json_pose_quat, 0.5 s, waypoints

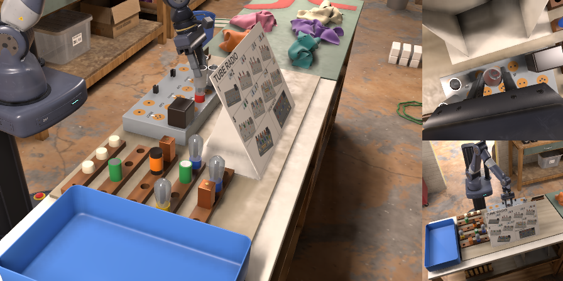R 503 282 168, 35 4 -93, 11 -99 0, 38. Base. Camera 1073 -789 750, -36 74 -57, 89 46 4
{"arm": {"position": [0.503, 0.282, 0.168], "rotation": [0.011, -0.982, -0.055, -0.181], "gripper": 0.038}, "base": [0.000, 0.000, 0.000]}

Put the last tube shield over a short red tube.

{"arm": {"position": [0.503, 0.283, 0.136], "gripper": 0.000}}
